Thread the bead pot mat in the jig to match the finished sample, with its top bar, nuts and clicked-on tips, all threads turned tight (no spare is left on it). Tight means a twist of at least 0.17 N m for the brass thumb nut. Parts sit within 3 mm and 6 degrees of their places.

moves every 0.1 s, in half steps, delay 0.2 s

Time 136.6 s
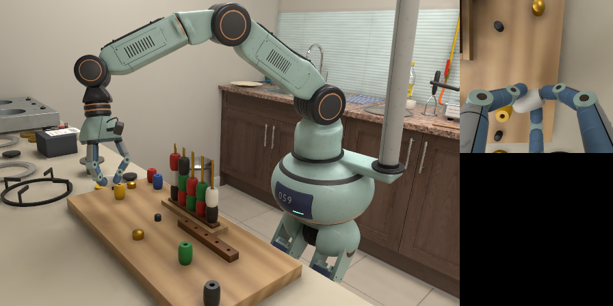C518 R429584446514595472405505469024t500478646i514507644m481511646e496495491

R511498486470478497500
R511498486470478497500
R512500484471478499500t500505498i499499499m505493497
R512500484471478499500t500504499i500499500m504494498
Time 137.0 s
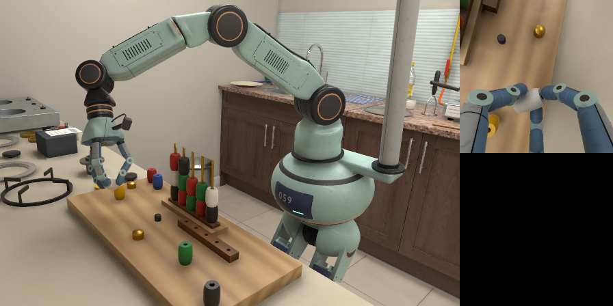C518 R431583442522586455412497453024t500478646i514508644m481511646e494496494

R511500486471480499500
R511500486471478499500i501500501
R512500484471478499500t500505498
R512500484471478499500
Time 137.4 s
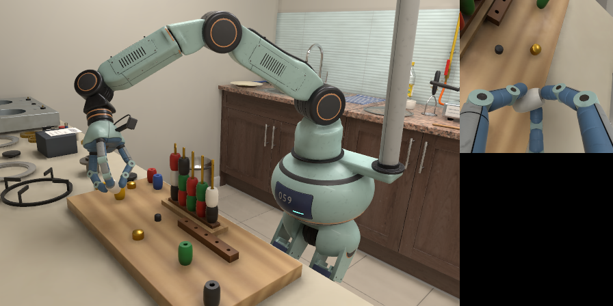C518 R434583438531575442421487441024t500477646i514508644m481511646e491499496

R509500484471478499500
R509502484472478497500
R510504487471478496500i499500499
R508504489470480497500
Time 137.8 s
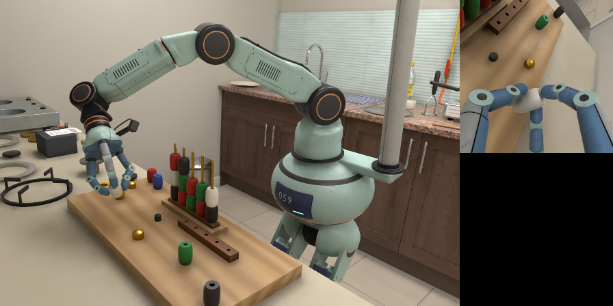C518 R437582434543561434432474432024t500478646i514508645m481511647e487507496

R507506490471480499500t500505498i498500499m505493497
R506510489473480500500i501500500m504494497
R509530484478484499500m504494498
R513552482487490498500i501500500
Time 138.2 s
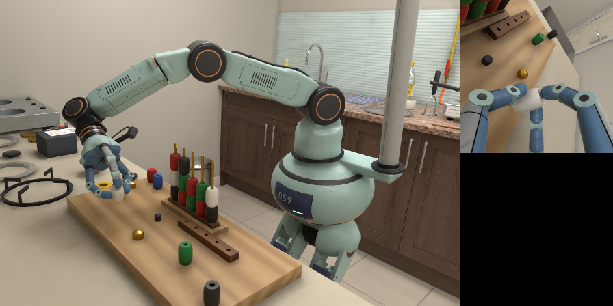C518 R439583432555546430443460429024t500478646i513508644m481511646e482518496

R511560488493494500500
R505556496497498500500
R500534500
hold
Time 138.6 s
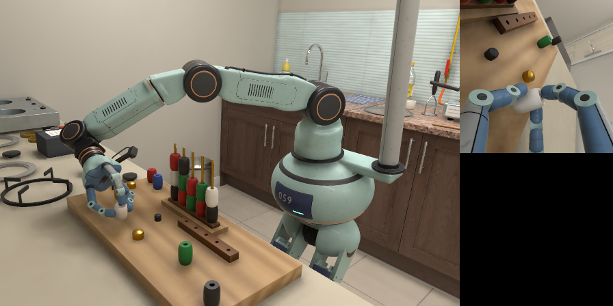C518 R441593429560539431448454428024t500478646i514508644m481511647e479531494

hold
Ri499500500m506493497
Rt500504499m504494498
R500506500
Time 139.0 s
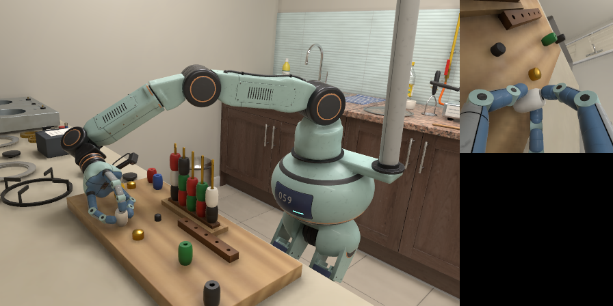C518 R441596429560539430447454428024t500478646i514508644m481511647e479534494

R501510498m504494497
R500498500t500505498i499499500m505493497
R498494499t500506498i497498499
Ri496498498
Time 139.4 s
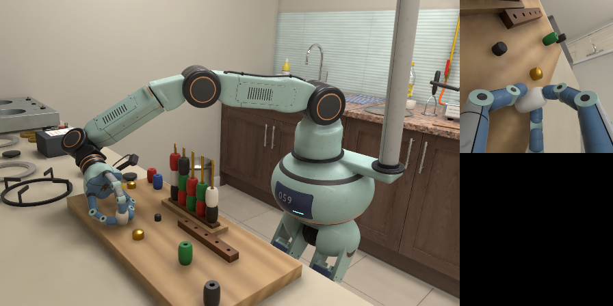C518 R442597429560539430447454428025t500477646i515509645m482510646e479535494

Rm506494497
hold
hold
R500498500t500505498i498498499m505496498
